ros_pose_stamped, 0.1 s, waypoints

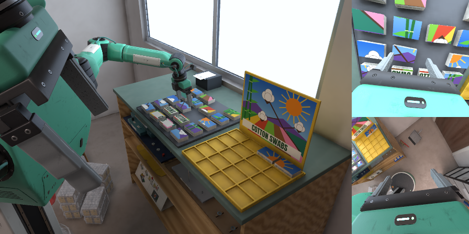R 408 -297 521, 35 19 -92, 30 -95 -8, 110. L 374 658 66, 14 8 -99, 63 -78 2, 90. Base. Camera 537 -505 673, -15 84 -51, 99 15 -5
right_pose: {position: {x: 0.4080, y: -0.2969, z: 0.5206}, orientation: {x: -0.969, y: -0.143, z: -0.189, w: 0.070}}
right_gripper: {position: 0.1100}
left_pose: {position: {x: 0.3739, y: 0.6584, z: 0.0661}, orientation: {x: -0.940, y: -0.331, z: -0.080, w: 0.017}}
left_gripper: {position: 0.0904}
base: {forward: 0.0000, left: 0.0000, turn_left: 0.000}

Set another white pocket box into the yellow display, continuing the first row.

right_pose: {position: {x: 0.4081, y: -0.2972, z: 0.5203}, orientation: {x: -0.970, y: -0.140, z: -0.187, w: 0.070}}
left_pose: {position: {x: 0.3174, y: 0.7132, z: 0.0643}, orientation: {x: -0.940, y: -0.332, z: -0.079, w: 0.016}}
base: {forward: -0.0002, left: -0.0002, turn_left: -0.001}
